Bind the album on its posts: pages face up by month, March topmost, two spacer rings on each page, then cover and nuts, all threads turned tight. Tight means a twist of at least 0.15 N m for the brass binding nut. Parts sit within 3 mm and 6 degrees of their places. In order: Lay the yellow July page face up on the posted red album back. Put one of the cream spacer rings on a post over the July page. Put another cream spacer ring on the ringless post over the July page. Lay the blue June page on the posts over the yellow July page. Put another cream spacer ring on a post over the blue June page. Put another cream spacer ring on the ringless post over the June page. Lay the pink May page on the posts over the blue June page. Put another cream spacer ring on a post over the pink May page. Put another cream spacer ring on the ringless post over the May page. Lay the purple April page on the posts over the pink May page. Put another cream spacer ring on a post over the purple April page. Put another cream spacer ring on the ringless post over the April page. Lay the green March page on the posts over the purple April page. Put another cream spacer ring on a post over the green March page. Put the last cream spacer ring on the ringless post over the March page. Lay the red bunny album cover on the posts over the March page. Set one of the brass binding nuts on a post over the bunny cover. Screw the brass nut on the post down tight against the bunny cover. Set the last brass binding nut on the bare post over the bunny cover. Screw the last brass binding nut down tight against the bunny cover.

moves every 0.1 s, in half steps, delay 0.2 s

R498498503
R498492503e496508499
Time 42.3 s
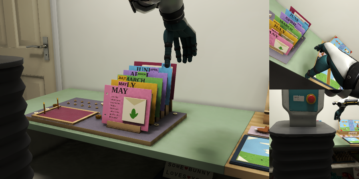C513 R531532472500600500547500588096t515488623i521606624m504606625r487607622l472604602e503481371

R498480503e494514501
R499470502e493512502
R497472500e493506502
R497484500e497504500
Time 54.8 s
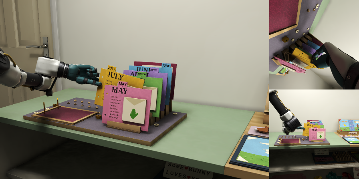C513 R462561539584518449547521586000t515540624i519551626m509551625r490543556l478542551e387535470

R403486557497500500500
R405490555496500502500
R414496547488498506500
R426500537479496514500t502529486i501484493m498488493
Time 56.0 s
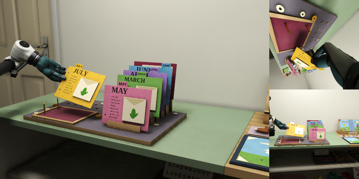C513 R424562558582520446525573564000t514541624i518552626m502551625r490543556l478542551e355546500

R456538512449492537500m503493496
R454544510449494537500m500488494
R454548510450494535500m499486493
R458548508457494530500
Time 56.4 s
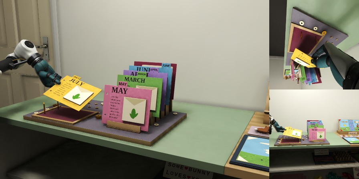C513 R417569560580521443501594535000t513541624i518552626m506553625r490543556l478542551e353544512

R474542505473496519500
R486532502487498510500
R496518499
hold
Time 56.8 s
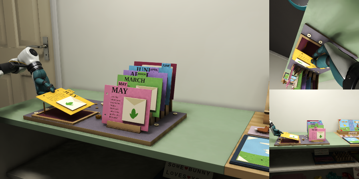C513 R410578562578520441483598510000t513541624i518552626m506552625r490543556l478542551e352542519

hold
hold
hold
Rl501498502
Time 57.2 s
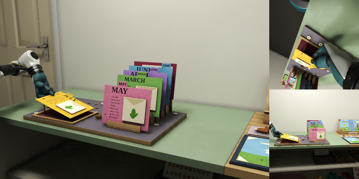C513 R410580562578520440482598510000t513541624i518552626m506552625r490543556l478542551e352542519

Ri502487494
hold
Rt501528486l502498502
Ri497486494m499486492
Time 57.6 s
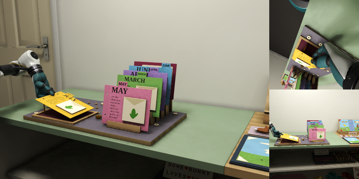C513 R410580562578520441482598510000t514541624i521552626m506552625r490543556l478540553e352542519

hold
hold
hold
hold
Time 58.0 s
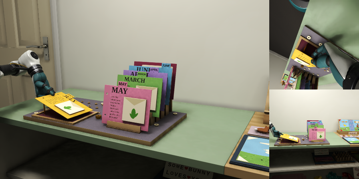C513 R410580562578520441482598510000t512540624i522552626m501551624r490543556l480538554e352542519

R497500498501498498500
R497502498502496497500
R495506496504492495500
R495508496505488494500
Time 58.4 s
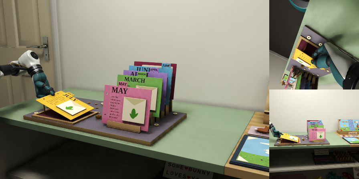C513 R410581561578520441482598510000t512540624i522552626m501551624r490543556l480538554e352542518

R494510495505488494500
R495508496505492496500
R496504499502496497500
R497500500501498498500
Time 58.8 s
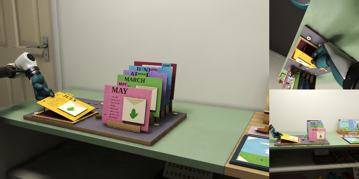C513 R409583561583519447485598512000t512540624i522552626m501551624r490543556l480538554e349543514

hold
hold
hold
hold
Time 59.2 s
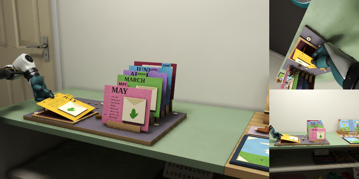C513 R409583561584519448485598513000t512540624i522552626m501551624r490543556l480538554e349543514

R498496499
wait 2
R500498497
hold
R498498499
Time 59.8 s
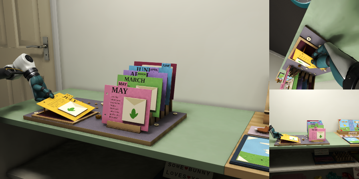C513 R409583561583519448485598513000t512540624i522552626m501551624r490543556l480538554e349543514

hold
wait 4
R497496500499502502500
R497494500496502502500
R497492500494504505500
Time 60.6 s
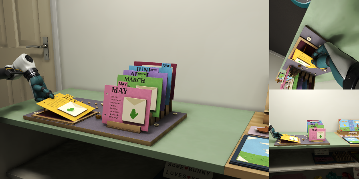C513 R409583561583519448485598513000t512540624i522552626m502551624r490543556l480538554e349543514

R497492500490504507500
R497494500491504508500
R498498499494504505500
hold
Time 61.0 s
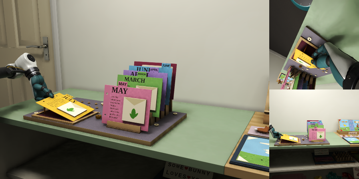C513 R409583561581520445481598508000t512540624i522552626m502551624r490543556l480538554e350542517

hold
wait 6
R497498500497500500500
R497500500496502502500
R498500503496502502500
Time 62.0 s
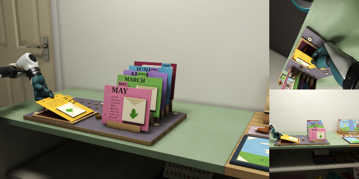C513 R409583561580520444480598507000t512540624i522552626m502551624r490543556l480538554e351542517

R499502502496504502500
R499502502
R500502500
R498502499
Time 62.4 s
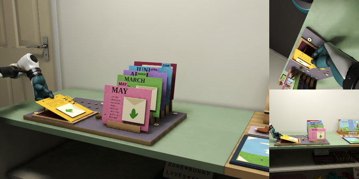C513 R409584561579520442479598505000t512540624i522552626m502551624r490543556l480538554e352541520

R498502499502500501500
R498502499506500509500
R498502499511500516500
R498502499512500517500
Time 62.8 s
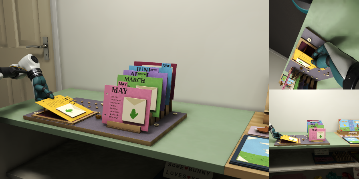C513 R409584561579521442478597505000t512539624i521551625m502550624r490543556l480538554e353541519

R498498499510500513500
R498500499506500509500
hold
hold
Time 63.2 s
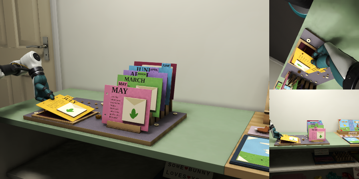C513 R409585561576532444469594512000t513539624i522551626m502549624r490543556l480538554e354542517

hold
R497500498498500499500
R497500498498500496500
R497496498496500492500
R497494498494498488500
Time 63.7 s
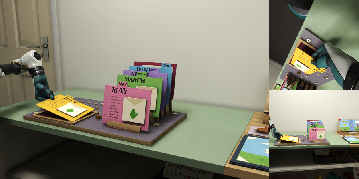C513 R409585561576532443469594512000t513539624i522552626m502549624r490543556l480538554e354542517

R496492499494496485500
R496490499495496486500
R496490499496498489500
hold
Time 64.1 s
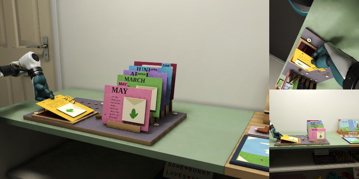C513 R409584561579524444476597508000t512540624i522552626m502550624r490543556l480538554e352542517

R498496499498500496500
hold
hold
hold
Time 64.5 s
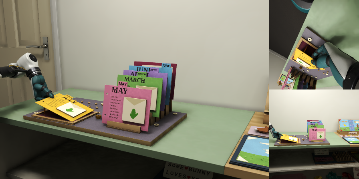C513 R409583561580520444480598507000t512540624i522552626m502550624r490543556l480538554e351542518

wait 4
R500496500497502500500
R500496500492502501500
R502496501490504503500
R500500500492502501500
R500498500496502502500
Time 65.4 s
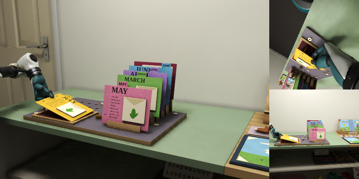C513 R409583561579519442479598504000t512540624i522552626m502550624r490543556l480538554e352541520

hold
hold
hold
hold
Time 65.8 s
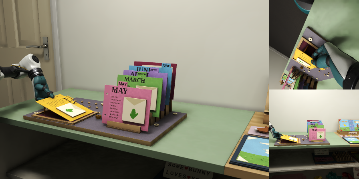C513 R409583561578519441478597501000t512540624i522552626m502550624r490543556l480538554e353541521

hold
hold
hold
hold
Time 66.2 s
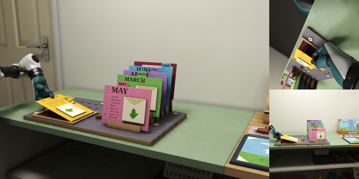C513 R409583561578519441478597501000t512540624i522552626m502550624r490543556l480538554e353541521

R497498500
R497500500
R497502500
R497504500
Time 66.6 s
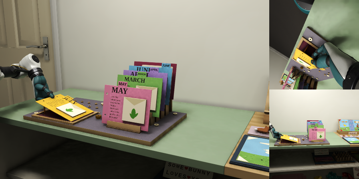C513 R409583561578519441478597501000t512540624i522552626m502550624r490543556l480538554e353541521

R498504499
hold
R498500499
R498500499500502500500
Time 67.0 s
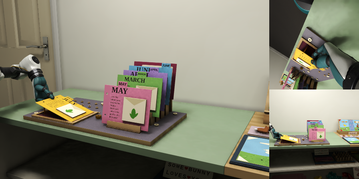C513 R409584561578519441478597501000t512540624i522552626m502550624r490543556l480538554e353541521

R498500499505502506500
R498498499512502514500
R498498499513500515500
R498498499510500513500
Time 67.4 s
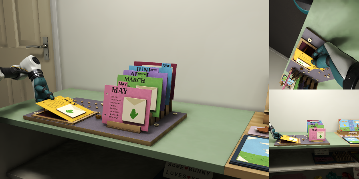C513 R409585561577522441475597503000t512540624i522552626m502550624r490543556l480538554e353541520

R498496499507500508500
hold
hold
hold
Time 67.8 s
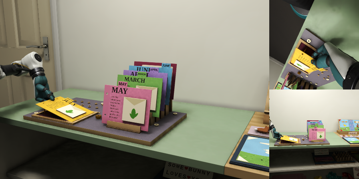C513 R409586561575532442468594510000t512540624i522552626m502550624r490543556l480538554e355542518

R498500499
R500502500
R500502500
R499500502
hold
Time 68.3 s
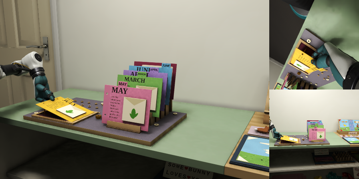C513 R409586561575532442468594510000t512540624i522552626m502550624r490543556l480538554e355542518

R496498499
R495498496
R495500496
R498500499
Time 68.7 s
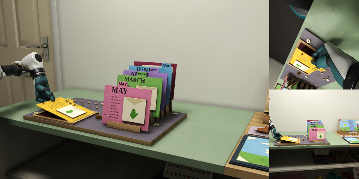C513 R409586561575532442468594510000t512540624i522552626m502550624r490543556l480538554e355542518

R500500500
hold
hold
R497498500
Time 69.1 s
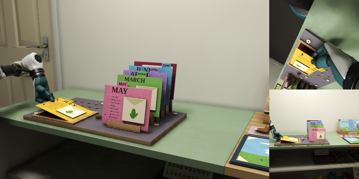C513 R409587561575532442468594510000t512540624i522552626m502550624r490543556l480538554e355542518

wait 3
Rt499490500i500499500m500499500l500499500
Rt500489500i500499500
Rt501489500i500499500
Rt501486500
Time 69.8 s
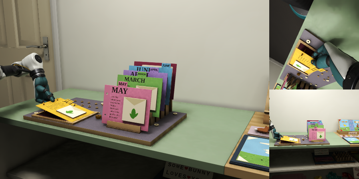C513 R409587561575532442468594510001t512534624i522551626m502550624r490543556l479538554e355542518

Rt498485500i500501500m500501500
Rt497491500
hold
Rt499501500
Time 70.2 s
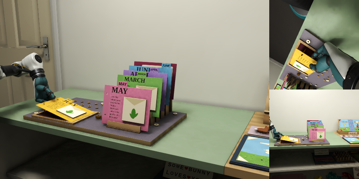C513 R409587561575532442468594510017t511519624i522552626m502550624r490543556l479537554e355542518

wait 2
R498498499502502504500
R500500497506502509500
R501502498512502517500
R502504497518504526500
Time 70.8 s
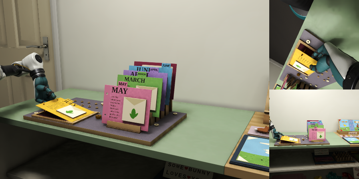C513 R409587561574535442465593512017t510520624i522552626m502551625r490543556l479537554e355542518

R502504497520504530500
R500504497521504531500
R494504501517502523500
R488502506512502514500
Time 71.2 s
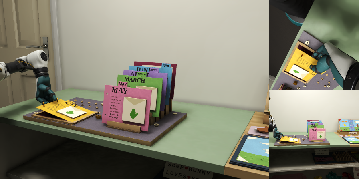C513 R409590561565554446450583523017t510520624i522552626m502551625r490543556l479537554e361543513

R481498511507502508500
R477492513505504504500
R477476513509512502500
R480460513518522503500
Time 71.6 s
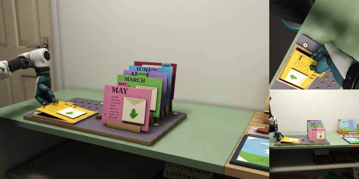C513 R407590563560562449444578529017t510520624i522552626m502551624r490543556l479537554e362543512

R492454507528534506500
R504460498537544508500
R514470488541552509500
R518474483544556511500t501500500
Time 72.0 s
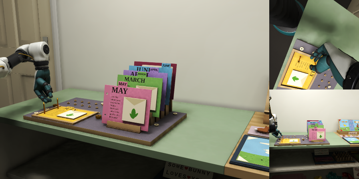C513 R404584564547572449450569552017t510520624i522552626m502551625r490543556l479537554e367543507

R519476482546558512500
R517476481546558512500
R517478481547558511500
R517478481547560511500
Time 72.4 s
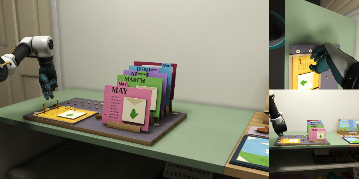C513 R407580561524589460472546584017t511520624i522552626m502551625r490543556l479537554e384539487

R516480479546560512500
R515482481544556511500
R512484484538546509500
R509486489532538507500
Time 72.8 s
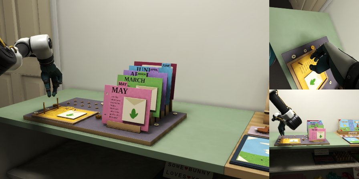C513 R410577558506598483506517598017t511520624i522552626m502551625r490543556l479537554e401523463

R505490494522528507500
R501494498515518504500
hold
R499498502
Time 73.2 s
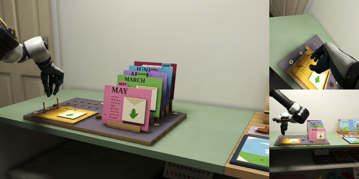C513 R411575557500600499525501597017t511520624i522552626m502551625r490543556l479537554e406513454

hold
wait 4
R499498504
hold
hold
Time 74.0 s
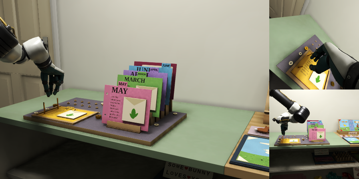C513 R411575557500600500526500597017t511520624i522552626m502551625r490543556l479537554e405513454

R498498503
hold
hold
Rt500499500i500502501m500499499
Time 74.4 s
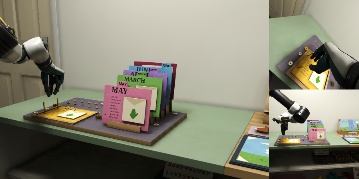C513 R412575557500600500526500597017t511520624i522552626m502551625r490543556l479537554e405514454

Rt501492501i500516503m502495494r500500501
Rt502483501i498534502m505488476r500498502l500500501
Rt504473500i495544498m505491460r500499503
Ri496540496m503498461r500498507l500501504
Ri495525495m500504475r500499505
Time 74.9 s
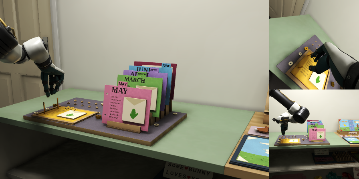C513 R411575557500600500526500597041t513504626i520580629m507539600r490541558l479537555e405514454

Rt501493498i497511496
Rr500500502
Rm499501498r500500502l500501501
Ri500501500r500500502
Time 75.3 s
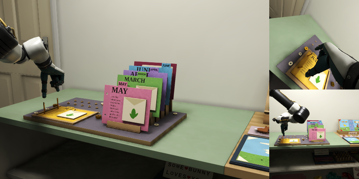C513 R411575557500600500526500597069t515490624i515604624m507543576r490540563l479538558e405514454

Rr500500502l500501501
hold
hold
R500500503500502500500t500502501i500499501
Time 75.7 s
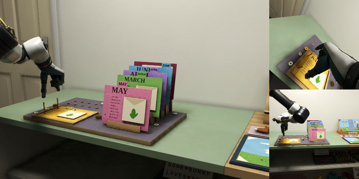C513 R411575557500600500526500597072t515488623i515606624m506544574r490540566l478539559e405514454

R510502507500504500500t500516501i500489501
R525506517500508500500i500489502
R550514530500512500500i500488500
R573522543500518500500i500488491
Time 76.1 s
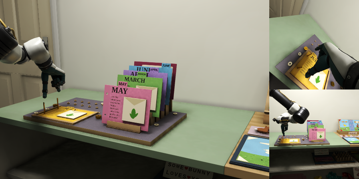C513 R414576558500600500528500596057t515498624i515596625m506544574r490540566l478539559e405515455

R588526552500522500500t500501499i500489488
R596528556500526500500t500499497i501489483
R596528556500526500500t500504494i501490489
R596528556498526499500t500510486i501489494
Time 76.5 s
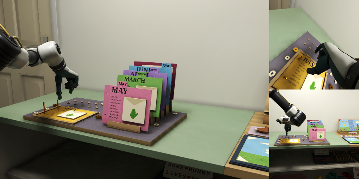C513 R430581567500600500541500591043t515504625i515581613m506544574r490540566l478539559e403523467

R596526556500524497500t500511483i501491499
R591526552500524497500t501510487i501495500
R582522548501522498500t501509494i500497500
R572520540501520498500t501508499i500499500
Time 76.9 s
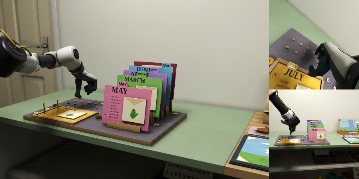C513 R448587577499600500555501583025t516516608i517570608m506543574r490540566l478539559e400529485

R558514532500514497500t500502499i501495499m500500499r500500499
R545512524500512497500t500499500i500499500m501500500r500500501
R529506517500508497500t500502499m500500501r500500501
R517502511501506498500t500505499i500497499m500500499r500500499l501500499
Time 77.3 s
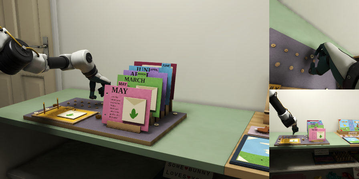C513 R461591584499600500564501577018t517522606i518566607m506543573r490540566l478539559e399529501

R508498503t501503500i500501500m500500501r499500500l501500500
R503496500r499500500
Rm500500501r500500501l500500501
hold
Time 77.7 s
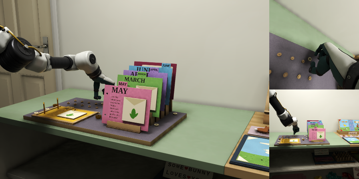C513 R463591586500600500566500575015t517525606i517567607m506543574r490540566l479539559e399529504

hold
hold
hold
R498494496
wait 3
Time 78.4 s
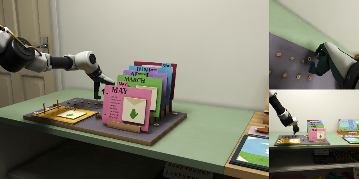C513 R463591585500600500566500575016t518525607i517568607m506543574r490540566l479539560e399529504

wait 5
R496506502
R495518506
R494530508
R494532508
R495528506
